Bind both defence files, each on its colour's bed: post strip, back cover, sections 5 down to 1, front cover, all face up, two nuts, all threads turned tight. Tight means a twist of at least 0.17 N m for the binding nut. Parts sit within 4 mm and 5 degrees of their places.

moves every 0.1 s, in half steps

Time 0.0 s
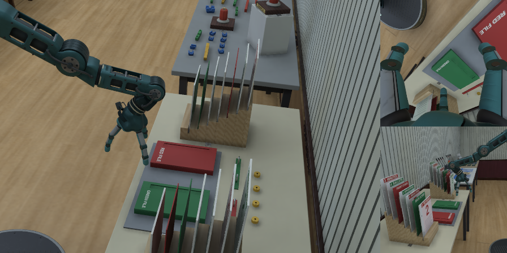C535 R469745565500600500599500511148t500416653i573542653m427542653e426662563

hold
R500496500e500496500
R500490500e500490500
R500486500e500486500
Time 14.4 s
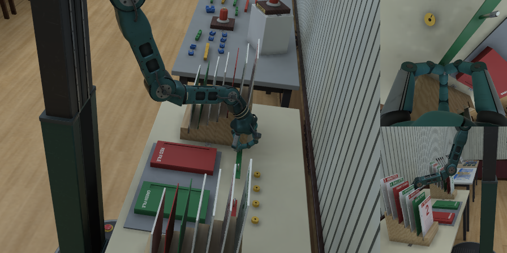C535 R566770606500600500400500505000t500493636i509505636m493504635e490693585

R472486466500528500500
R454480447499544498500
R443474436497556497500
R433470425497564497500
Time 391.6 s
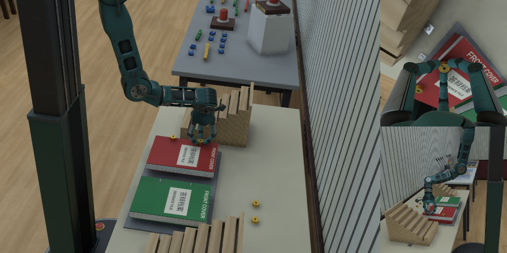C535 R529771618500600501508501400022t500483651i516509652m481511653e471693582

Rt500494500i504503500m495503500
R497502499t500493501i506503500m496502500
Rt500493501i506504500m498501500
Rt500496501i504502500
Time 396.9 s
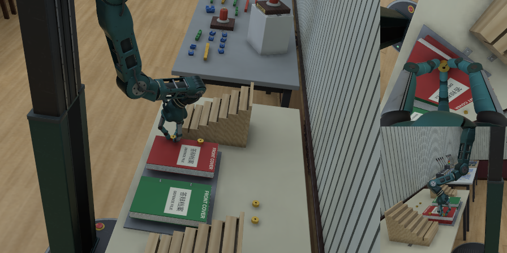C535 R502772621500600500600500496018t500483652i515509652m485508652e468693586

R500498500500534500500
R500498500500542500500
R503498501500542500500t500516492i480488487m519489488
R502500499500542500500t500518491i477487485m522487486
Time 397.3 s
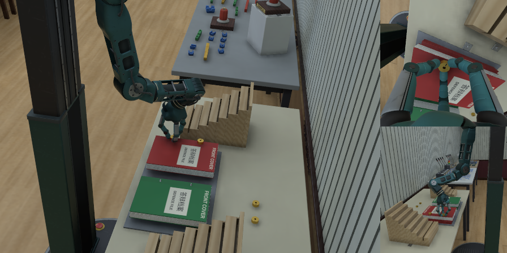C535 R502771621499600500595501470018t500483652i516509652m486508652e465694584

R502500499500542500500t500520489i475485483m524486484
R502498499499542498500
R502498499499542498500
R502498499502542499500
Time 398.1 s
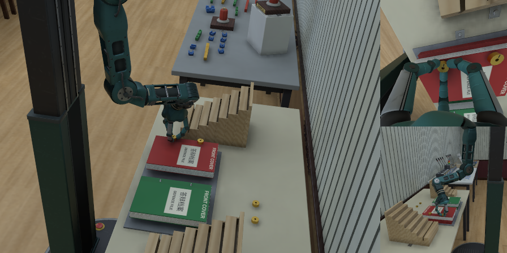C535 R502771621500600500563500422017t500483652i514508651m485509652e457694579

R497500499500544500500
R498500501500542500500
R499500503500542500500i479488486m523486484
R501500502499542498500
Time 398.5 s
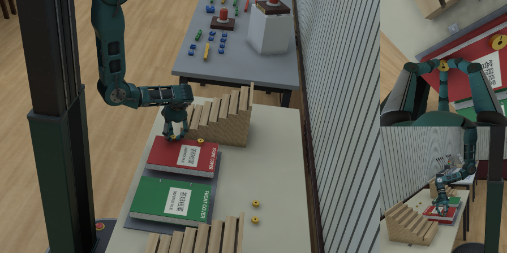C535 R502771621499600500536500407017t500483652i515509652m486508652e453695576

R502500499499540498500t500519490m521487485
R504500499499526498500
hold
Ri475485484
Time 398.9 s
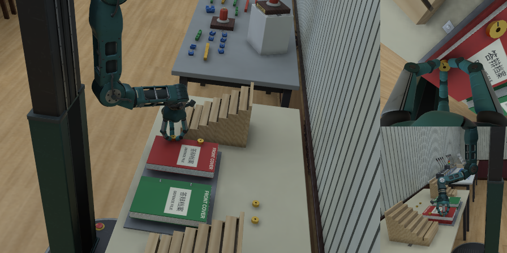C535 R502771621500600500519500402018t500484652i517510652m486508651e450694574

hold
Rt500514493i481488489m517490490
Rt500505498i493496497m506496497
Rt500499500i501500500m499500500
Rt500499500i501501500
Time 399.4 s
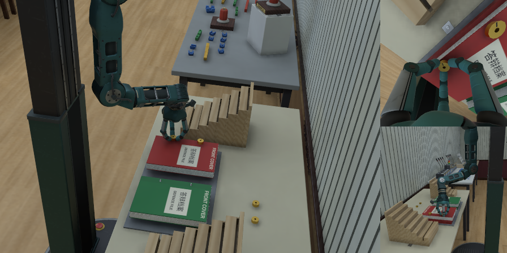C535 R502771621500600500518500402021t500482653i517510652m484509652e450694574

Rt500499500i502501500m499500500
Rt500499499i502501500m499501499
Rt500494499i505503500m495503499
Rt500493499m493504500
Rt500493500m494503501
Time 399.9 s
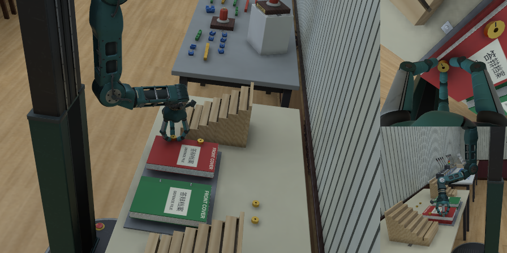C535 R502771621500600500518500402031t500476652i521512652m480511651e450694574

Rt500497500
hold
Rt500501500
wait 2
R500476500
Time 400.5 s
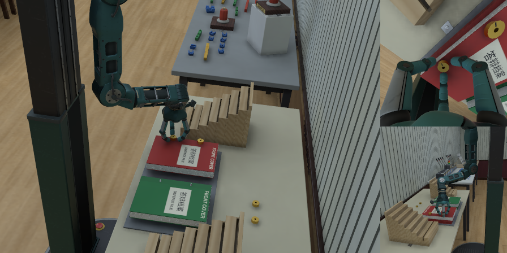C535 R502771621500600500518500402036t500474652i523513652m477513652e450694574

R501452497500498500500
R505436490498482494500
R512434481493462488500
R521452471491442482500
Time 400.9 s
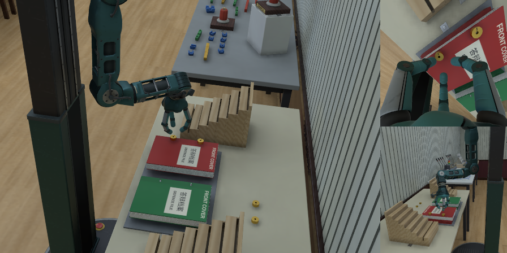C535 R504758618507600498536495407036t500474652i523513652m477513652e448694574

R529474463490432480500
R531494458490428478500
R531502458488426479500
R529508459488426481500
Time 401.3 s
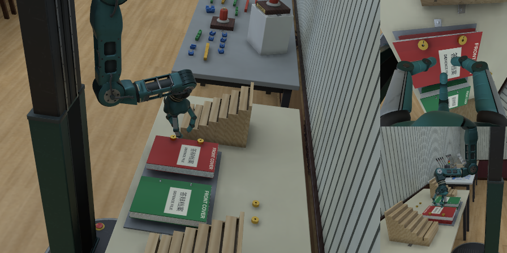C535 R511757610523597498576481438036t500474652i523513652m477513652e449694575

R531510458489426483500
R531512458490428485500
R532512460490428485500
R534512459490428485500
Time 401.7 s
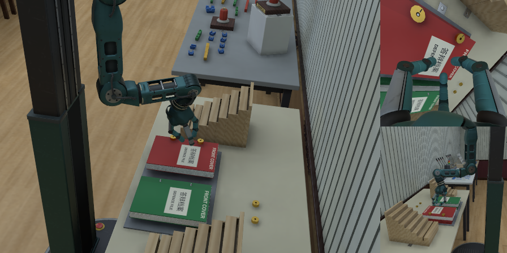C535 R518759601533594507594468486036t500474652i523513652m477513652e452695576

R533512458491428486500
R533510458489428487500
R534508459489428489500
R534506459488428490500
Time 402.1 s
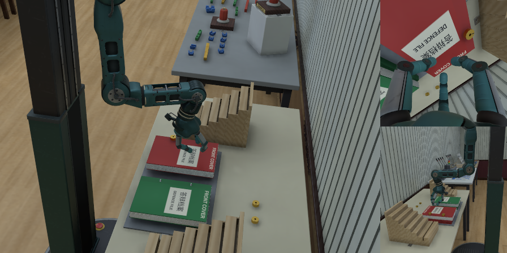C535 R525761592534592519585461536036t500474652i523513652m477513652e455695577

R535506457488426490500
R535506457488426492500
R537504456486424492500
R537504456485424493500
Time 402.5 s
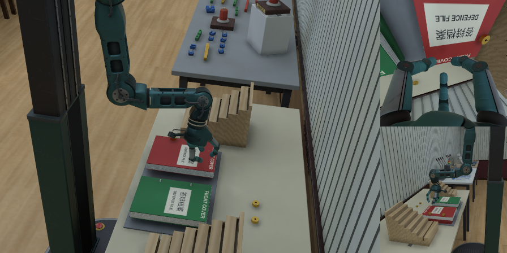C535 R532762583527592528550462577036t500474652i523513652m477513652e459694577

R537502456485424493500
R537502456485424495500
R536502454483424496500
R536502454481424496500
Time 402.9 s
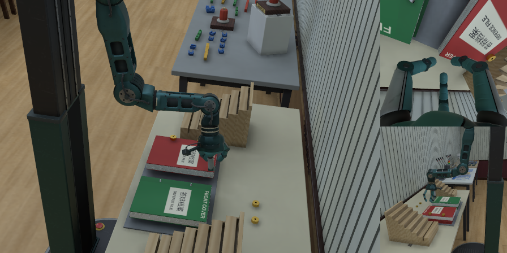C535 R540763573514595529500471596036t500474652i523513652m477513652e466694576

R535502457481424494500
R537500456481424494500
R535500457480424497500
R538500458477426496500
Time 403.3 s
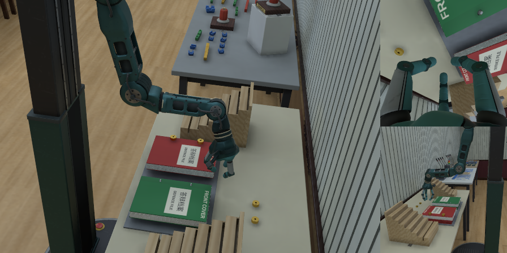C535 R547763564502598520448484584036t500474652i523513652m477513652e471693575

R536502459477428496500
R533502462477432496500
R530502465479438495500
R524502474481452496500
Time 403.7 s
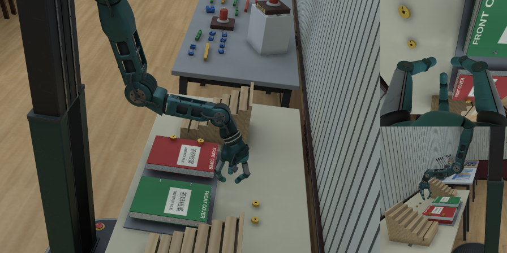C535 R554764556499600505415497552036t500474652i523513652m477513652e476692573

R516502481486464497500
R509502490491480499500
hold
hold
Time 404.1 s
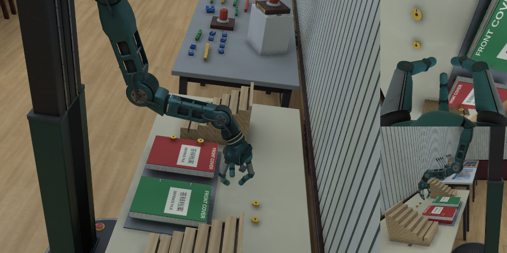C535 R556764554500600499409500542036t500474652i523513652m477513652e477691573

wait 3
R498500501
hold
R498500501
hold
hold
B501500500
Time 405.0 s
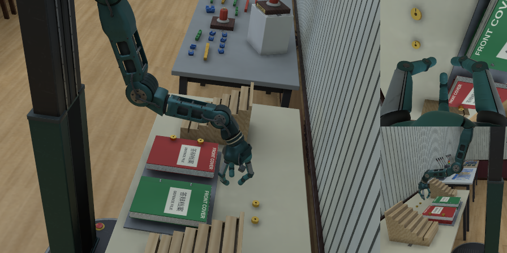C535 R556764554500600500409500542036t500474652i523513652m477513652e476691573

B510500500
B524500500
B539500500
B546500501
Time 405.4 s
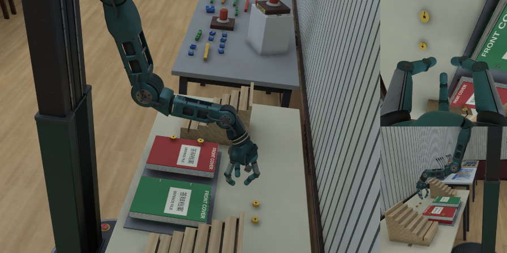C535 R563763553500600499409501542036t500474652i523513652m477513652e485692571

B543500501
B532500501
hold
hold
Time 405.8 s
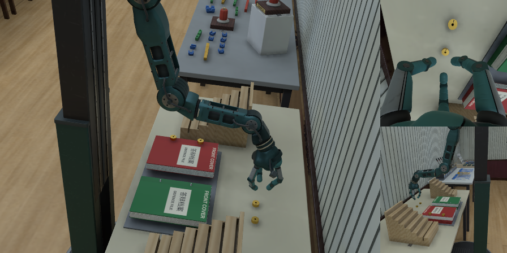C535 R580765551499600500409499542036t500474652i523513652m477513652e499691569

hold
hold
hold
hold
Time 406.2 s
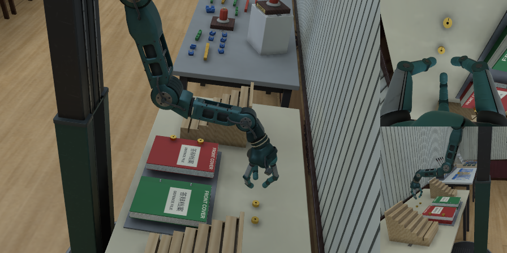C535 R576763551500600499409500542036t500474652i523513652m477513652e498692570

hold
hold
hold
hold
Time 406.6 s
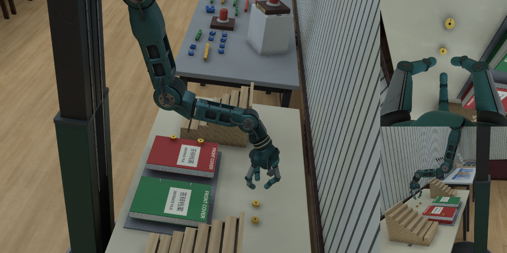C535 R577764551500600500409500542036t500474652i523513652m477513652e498691570

hold
R504522499
R504544499
R501562497
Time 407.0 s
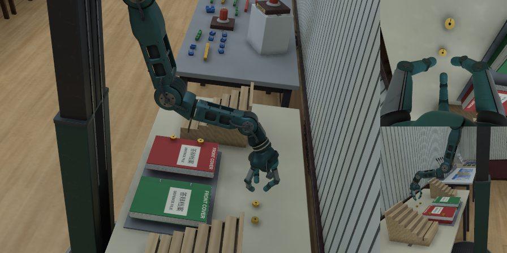C535 R577768551499600500409500542036t500474652i523513652m477513652e499691569

R500572500
R498570501
R500558500
R500540500
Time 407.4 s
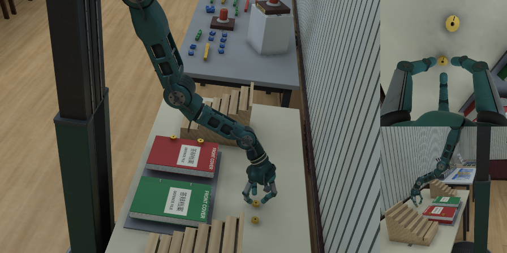C535 R577782551499600500409500542036t500474652i523513652m477513652e507688568

R500526500
R500516500
R498510501
hold
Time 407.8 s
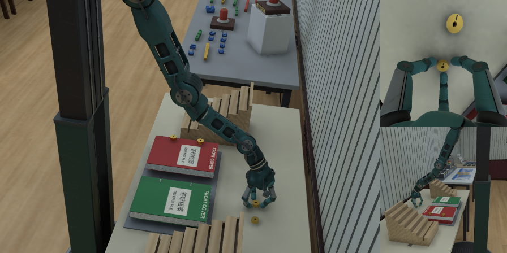C535 R577786551500600500409500542036t500474652i523513652m477513652e512686567

hold
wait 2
R502500499t500502500i498499500m502499500
R506500498t500507500i493496500m507496500
Ri495497500m505497500
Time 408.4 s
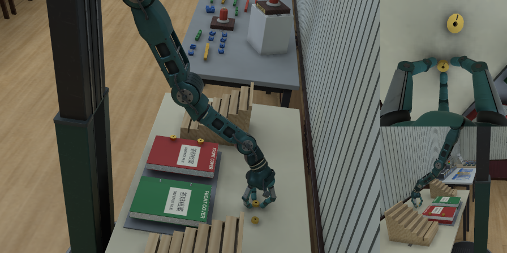C535 R578787551500600500409500542032t500476652i521512652m479512652e513686567

Rt500503499i495497498m505497498
Rt500500501i499499500m501499500
Rt500503500i496498500m503498500
Rt500503501i498499501
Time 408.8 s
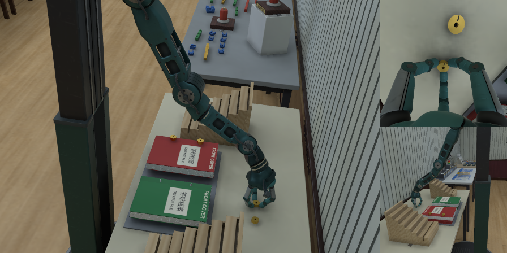C535 R578787550500600500409500542023t500480652i517510652m483510652e513686567

Rt500505500i496498500m503498500
Rt500503499i497498498m503498498
Rt500507496i491495495m508495495
Rt500510494i486492492m513492492
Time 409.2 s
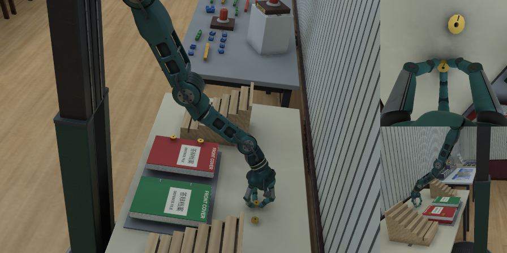C535 R578787551500600500409500542020t500482652i515509652m484509652e513686567

R502500499i487493493m513493493
R502500499m512493494
hold
hold
R500488500
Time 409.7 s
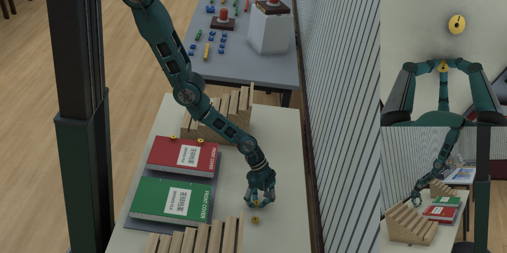C535 R578787550500600500409500542019t500482652i515509652m485509651e513685567

R500472500
R500454500
R497440499
R479426501
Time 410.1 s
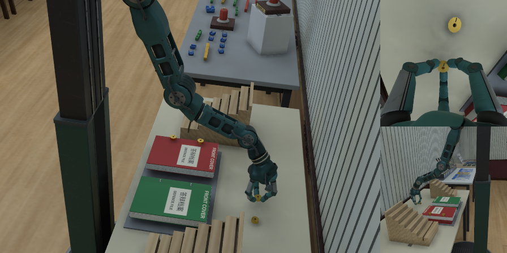C535 R578778550500600500409500542019t500482652i515509652m485509651e505689568

R456420504
R432422506
R420432509
R426448509500498500500
